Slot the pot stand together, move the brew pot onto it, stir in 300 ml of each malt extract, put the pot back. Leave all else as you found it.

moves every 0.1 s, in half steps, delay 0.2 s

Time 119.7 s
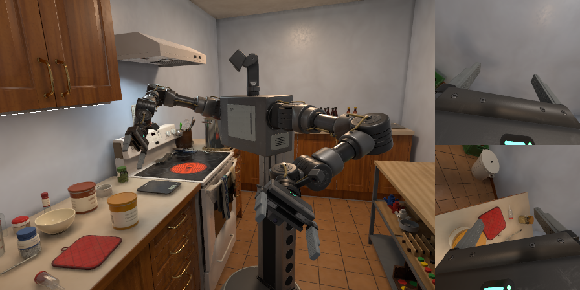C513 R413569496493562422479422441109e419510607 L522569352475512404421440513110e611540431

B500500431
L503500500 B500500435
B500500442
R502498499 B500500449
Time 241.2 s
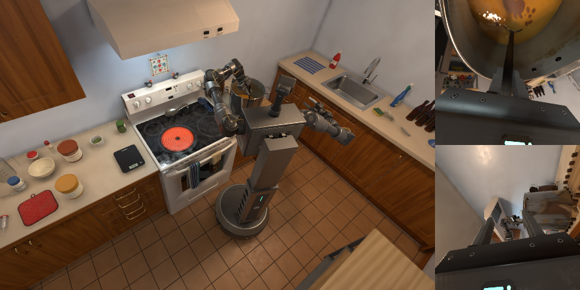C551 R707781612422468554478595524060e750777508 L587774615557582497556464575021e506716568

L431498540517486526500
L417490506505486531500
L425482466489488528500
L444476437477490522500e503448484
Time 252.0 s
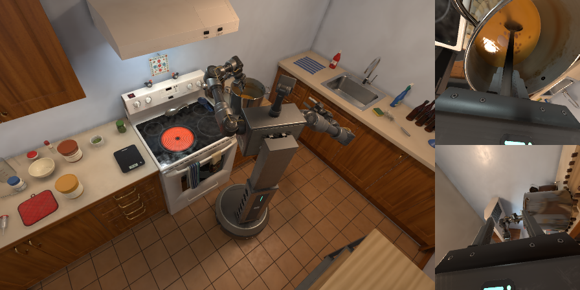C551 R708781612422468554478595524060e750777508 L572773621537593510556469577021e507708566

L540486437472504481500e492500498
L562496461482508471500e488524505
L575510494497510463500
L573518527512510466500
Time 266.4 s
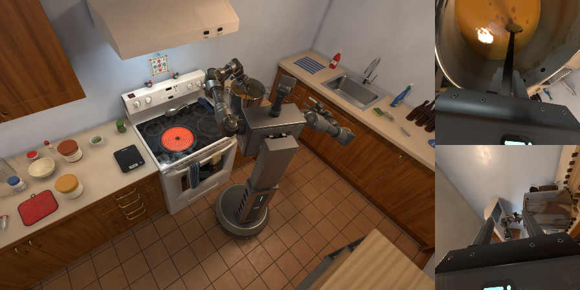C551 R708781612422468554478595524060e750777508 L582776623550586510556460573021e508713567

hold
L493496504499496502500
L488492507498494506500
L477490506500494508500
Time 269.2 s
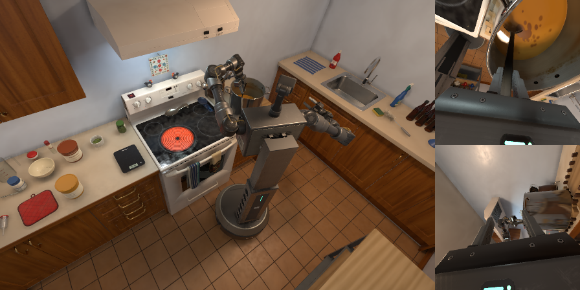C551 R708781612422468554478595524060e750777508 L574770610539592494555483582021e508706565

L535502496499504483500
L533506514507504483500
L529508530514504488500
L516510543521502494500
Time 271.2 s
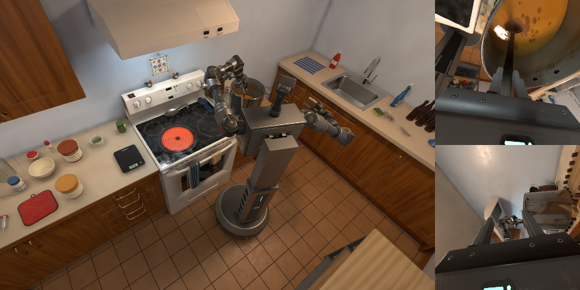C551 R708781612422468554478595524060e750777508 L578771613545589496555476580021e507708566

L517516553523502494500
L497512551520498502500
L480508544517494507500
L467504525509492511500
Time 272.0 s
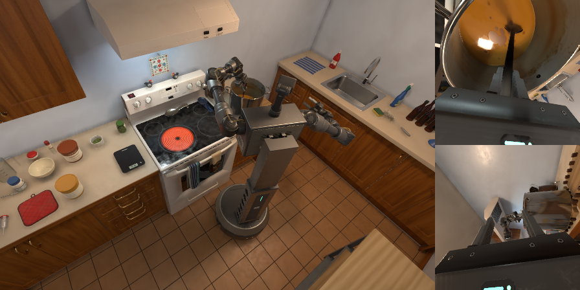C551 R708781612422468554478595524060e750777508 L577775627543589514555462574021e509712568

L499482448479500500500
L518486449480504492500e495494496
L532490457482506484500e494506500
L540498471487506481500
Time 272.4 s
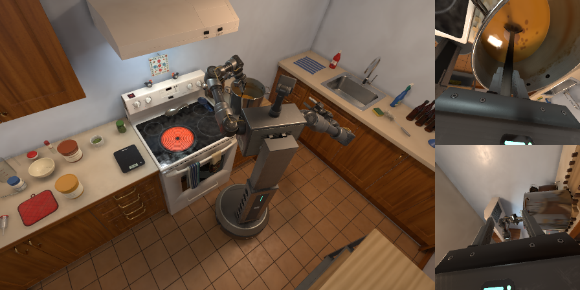C551 R708781612422468554478595524060e750777508 L575772617540591503555473579021e508708566

L543502484494506479500
L541508502501506482500
L536510519509506486500
L520510536514502494500
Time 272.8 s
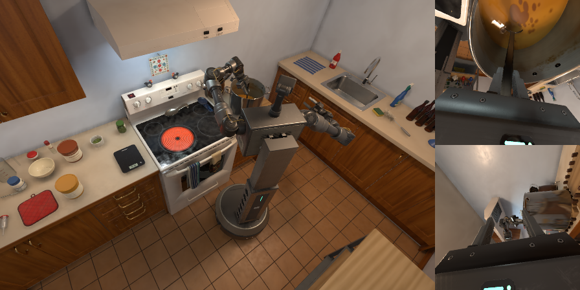C551 R708781612422468554478595524060e750777508 L582772612550586494555473579021e507712567

L506510544519498500500
L487506542517496505500
L477504533514496509500
L477500522510496509500
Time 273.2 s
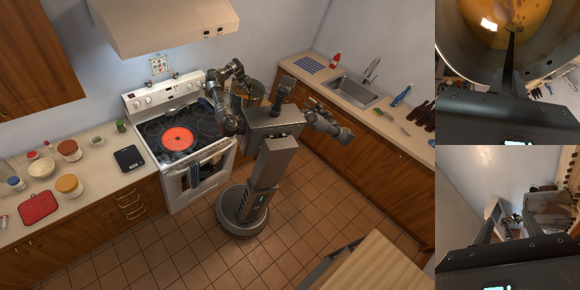C551 R708781612422468554478595524060e750777508 L587774619555584502555462575021e508715568

L482500511506496506500
L488498505
hold
L498498499500500500500
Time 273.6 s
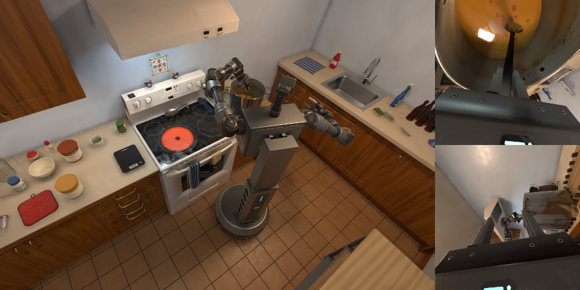C551 R708781612422468554478595524060e750777508 L582775624550586509555461574021e508714568

L500500500
hold
L498500501502500501500
L489500503505500504500
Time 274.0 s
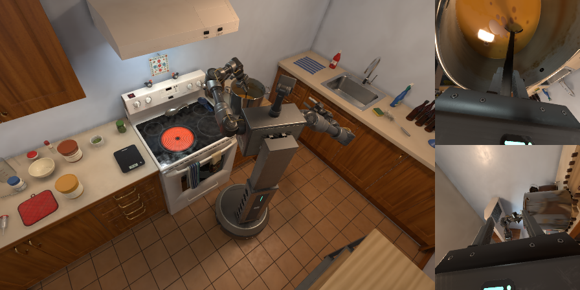C551 R708781612422468554478595524060e750777508 L582775624550586509555461574021e508714568

L475502505505498510500
L461502503504494516500
L452498487496492520500
L447494461487492521500
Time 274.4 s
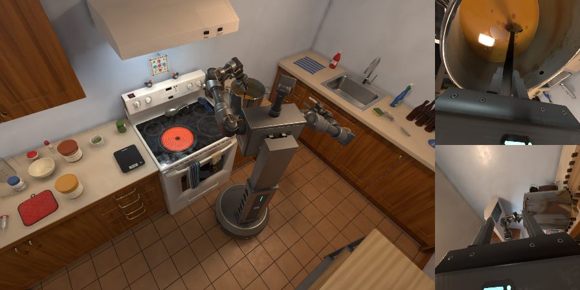C551 R708781612422468554478595524060e750777508 L579775625545588511556462574021e508713567

L461490438476494516500
L488488423467498505500e502476492
L522490429466502489500e502486494
L552496447472506475500e495512503
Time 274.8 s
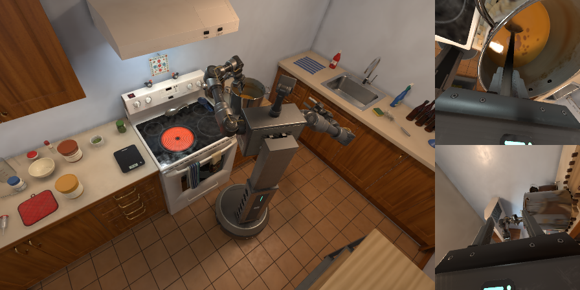C551 R708781612422468554478595524060e750777508 L570774616534594505556476579021e507707565

L568506477485508468500
L574514510502510465500
L564520543518508470500
L543522570529506482500
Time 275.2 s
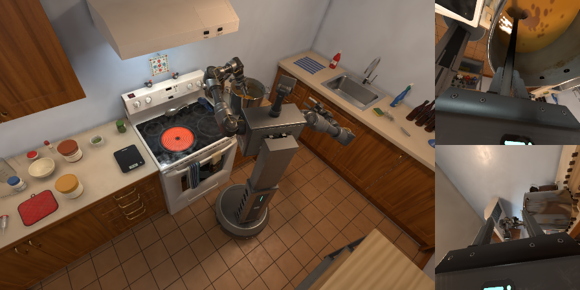C551 R708781612422468554478595524060e750777508 L580773607548587489556479580021e506708565

L513520581534500498500
L478514577532492512500
L448504555523486522500
L426494523512486529500
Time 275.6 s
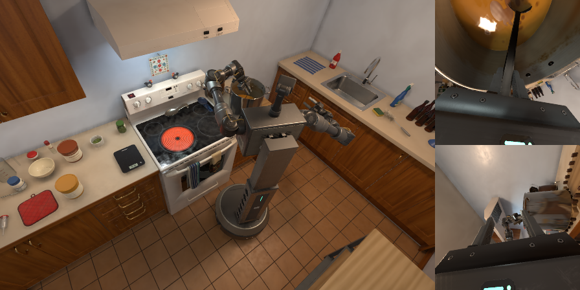C551 R708781612422468554478595524060e750777508 L588777619557582501556461573020e508716569

L423484485498488529500
L433478452484490526500
L460476431474494517500
L493478420468498503500e499472489
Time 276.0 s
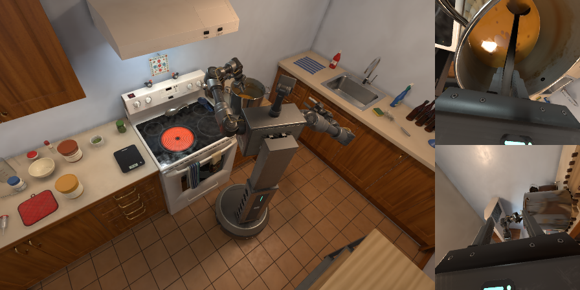C551 R707781612422468554478595524060e750777508 L573776623539591511556467576020e508710567

L524482428470502489500
L549490448476506476500
L565502478489508467500
L572514510504510466500
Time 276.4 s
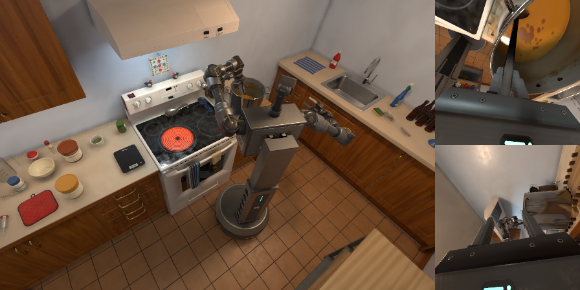C551 R708781612422468554478595524060e750777508 L573772609538592493555483581020e507705564

L562520542519510472500
L546524568530506484500
L516520578532498497500
L478514577530492511500
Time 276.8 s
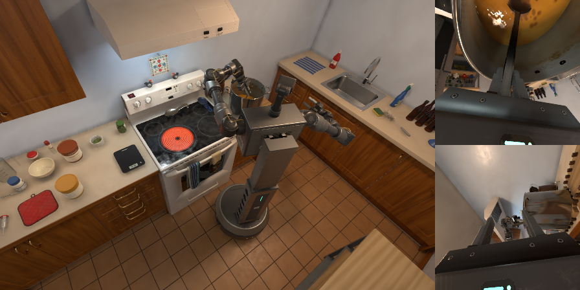C551 R707781612422468554478595524060e750777508 L586775613556583494556468576020e506714567

L446504554523488522500
L424496523512486529500
L423486485498486529500
L436478451484490526500
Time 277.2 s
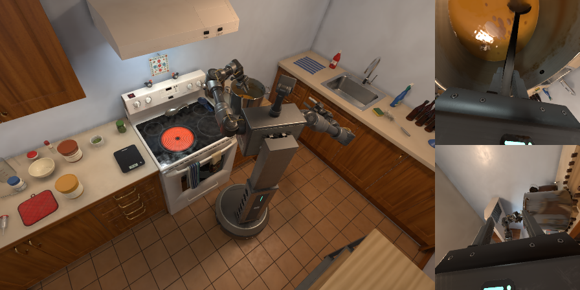C551 R708781612422468554478595524060e750777508 L581778626548587512556459572020e509715568

L461476429474494517500
L493478420468498503500
L524484430468502488500e495496496
L549490448476506476500
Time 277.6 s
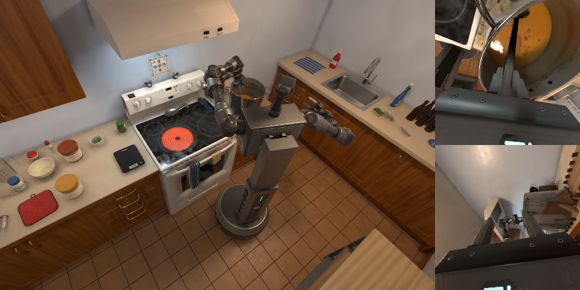C551 R708781612422468554478595524060e750777508 L570774616534594503556477580020e508706565

L566500476489510467500
L572512510504510466500
L563520540519508472500
L544524568530504484500
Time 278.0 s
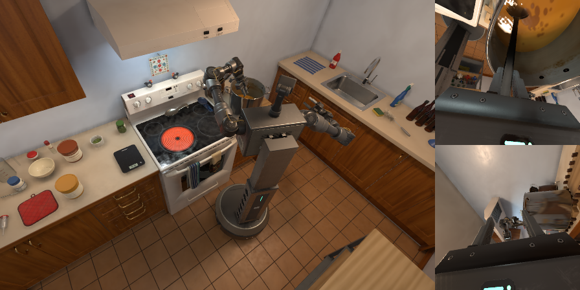C551 R708781612422468554478595524060e750777508 L581773608549586489556478580020e506709566

L513522579532500497500
L478516577530492511500
L446504553521488521500
L425494521510486528500
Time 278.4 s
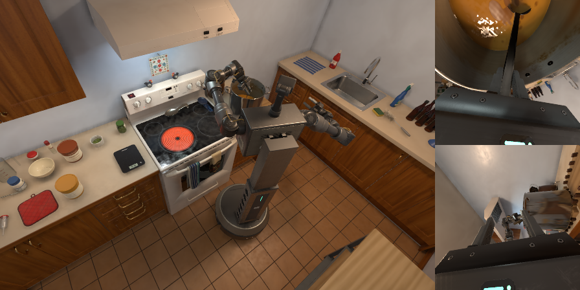C551 R708781612422468554478595524060e750777508 L587778621556583504556459572020e508717569

L421484484497486530500
L434480450485490527500
L461476429474494517500
L492478422468498503500
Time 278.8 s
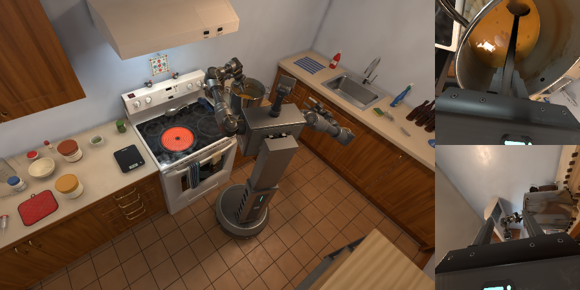C551 R707781612422468554478595524060e750777508 L573776623539592512556467576020e508711567

L524482428468502488500
L550492446476506476500e492522506
L566502476488510469500e493538510
L572512510504512466500e496548513
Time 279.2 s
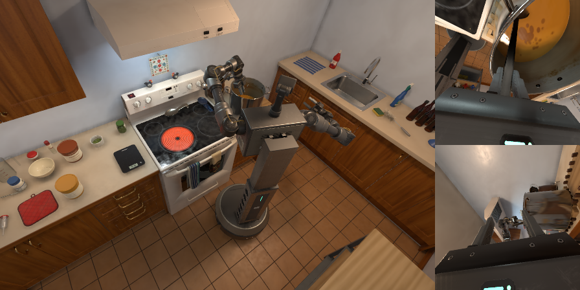C551 R708781612422468554478595524060e750777508 L572773610537593495555482581020e507706565

L564520543519508472500e504548516
L544522568530504484500
L513522579532498497500
L477516576531492509500
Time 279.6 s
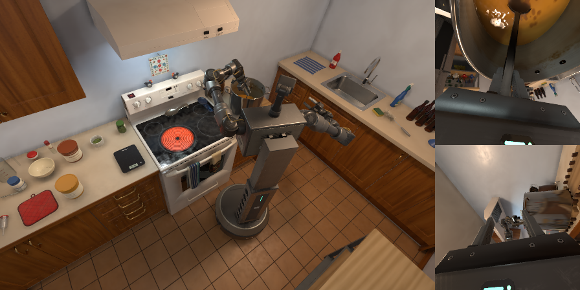C551 R708781612422468554478595524060e750777508 L587775613556583494556468576020e506715567

L446506553521488521500
L424494523512486529500
L423484485497488530500
L436478451484490526500
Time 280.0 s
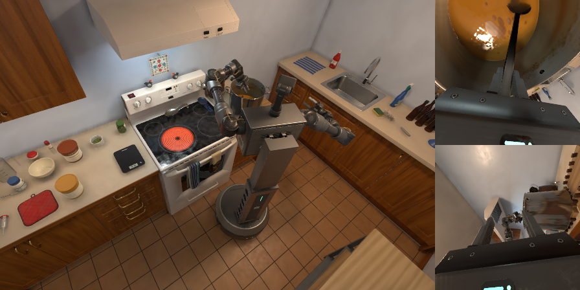C551 R708781612422468554478595524060e750777508 L581778626548587512555459573020e508715568

L460476431474494517500
L490478422468498503500
L522482427468502488500
L550492446476506476500
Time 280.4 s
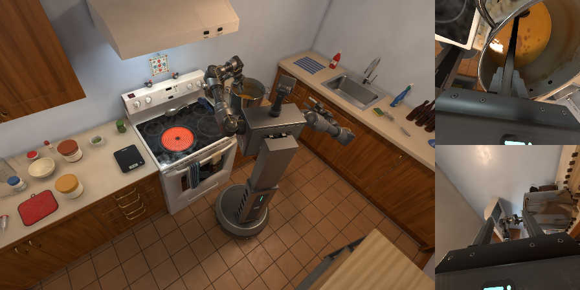C551 R708781612422468554478595524060e750777508 L570774616534594503556477580020e507707565

L568502477489510467500
L572512510504510466500
L560518542518508474500
L536522566529504488500
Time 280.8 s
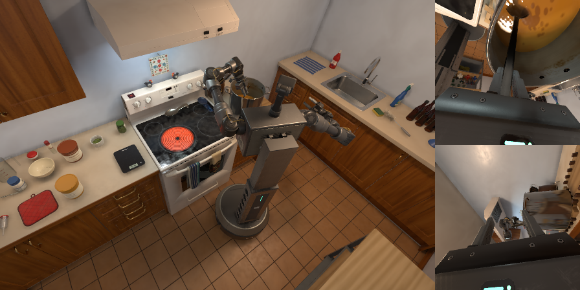C551 R708781612422468554478595524060e750777508 L581773608549586489556478580020e506711566

L510518570530498499500e515506507
L483510555523494507500e508490500
L470500535515494511500e501482496
L472498517509494511500
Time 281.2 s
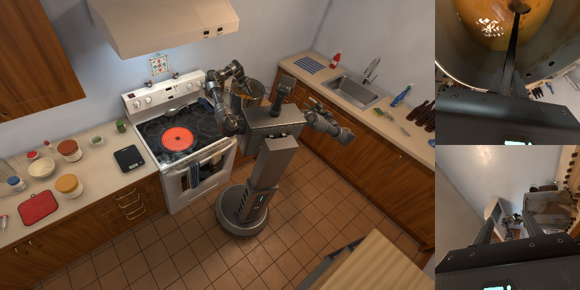C551 R708781612422468554478595524060e750777508 L587777620555583503556461573020e508717569

L481496507
L491498501501498502500
L498500501
hold
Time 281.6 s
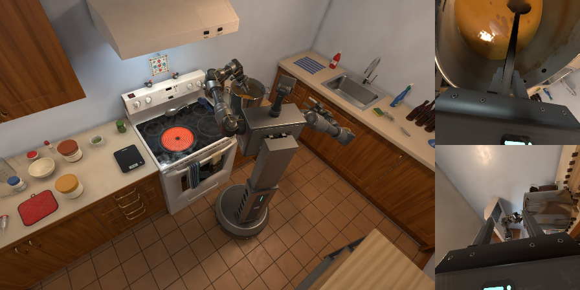C551 R707781612422468554478595524060e750777508 L582777623550586509555460573020e508714568

hold
L487496496495498503500
L475492492489498503500
L465486483476498503500
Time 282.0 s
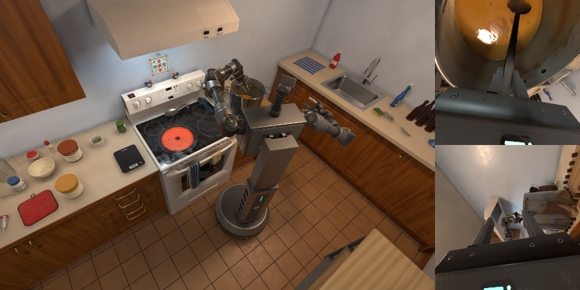C551 R708781612422468554478595524060e750777508 L582777623550586509555461573020e508714568

L461480471464496502500
L476476457454498494500
L496476446451502483500
L525482451456506472500
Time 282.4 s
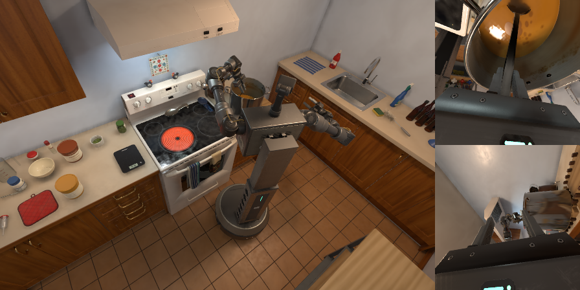C551 R708781612422468554478595524060e750777508 L576775620548588495554474580020e510711568

L549490469469508465500
L566504497488510463500
L570514525509510465500
L555520552525508474500
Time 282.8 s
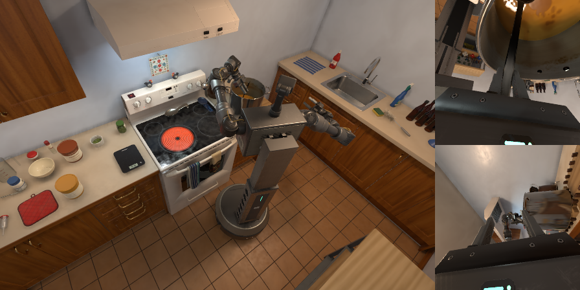C551 R708781612422468554478595524060e750777508 L581771611563571469555489583021e515714570

L532522573533504487500
L495518578534496504500
L464510569530490518500
L437500541519488527500
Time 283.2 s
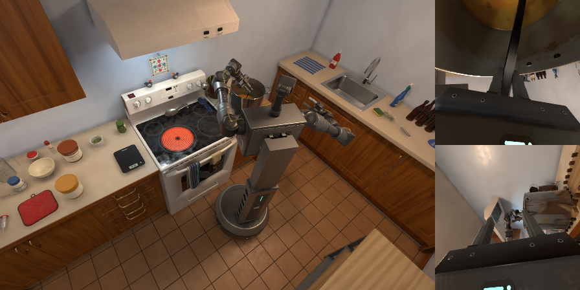C551 R708781612422468554478595524060e750777508 L590774622571566476556467576021e521721573

L424492508507488531500
L427486471491488529500
L446482444478492523500
L476482428469496512500
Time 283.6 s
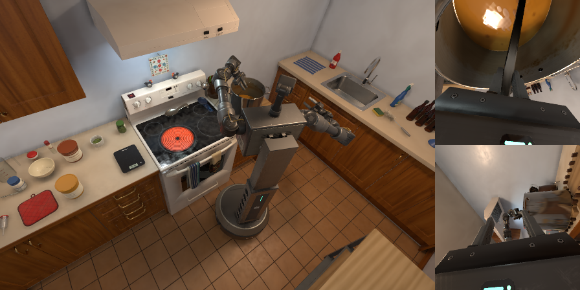C551 R708781612422468554478595524060e750777508 L578774628559580489555470578021e522715572

L508482425465500498500
L538488438470502482500
L558496459480504471500
L569506492496508465500
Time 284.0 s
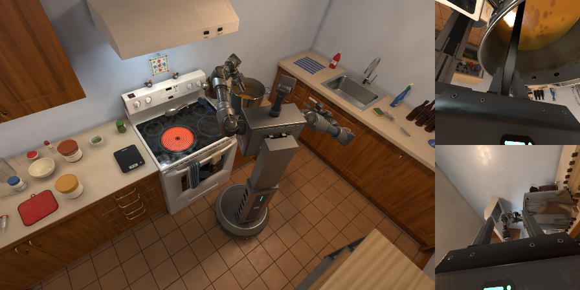C551 R708781612422468554478595524060e750777508 L575771615555579473554490584020e518710570

L568512523512508466500
L553516552526508477500
L531520570533504489500
L497516577532498504500
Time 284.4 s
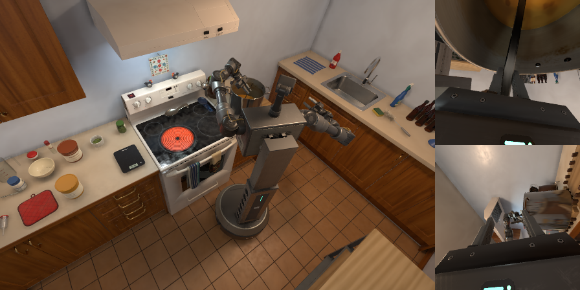C551 R707781612422468554478595524060e750777508 L588772615570565470555478580021e517719572

L464510569529492515500
L435500541519488527500
L420492507507486531500
L428484470491488531500
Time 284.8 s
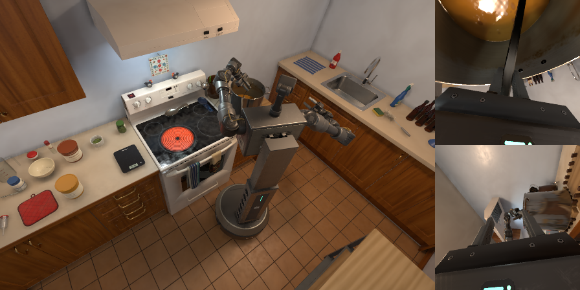C551 R708781612422468554478595524060e750777508 L586776629567573485555464575021e524720573

L447482442478492523500
L478482428469496512500
L508484425465498498500
L538488438470502482500
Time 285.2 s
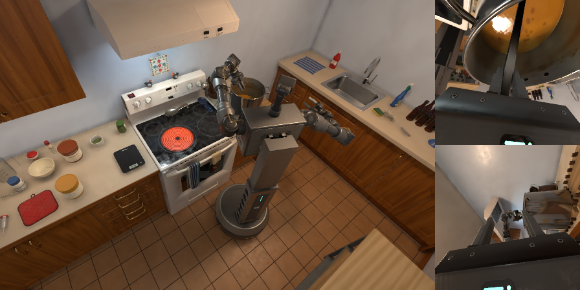C551 R707781612422468554478595524060e750777508 L573773622554583484555481582021e519711570

L558496459480506469500
L569504492496508465500
L568512523510508467500
L553516552526508477500
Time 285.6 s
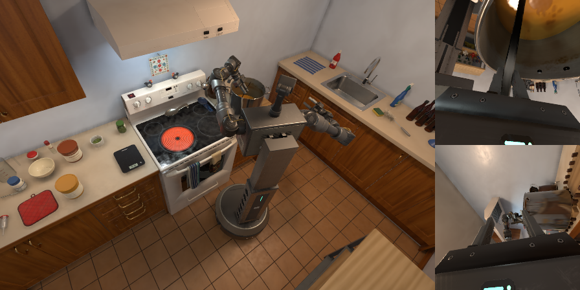C551 R708781612422468554478595524060e750777508 L581771611563570468555488583020e516714570

L533520571533504487500
L496516576532496504500
L462510568528492517500
L436500539518488529500
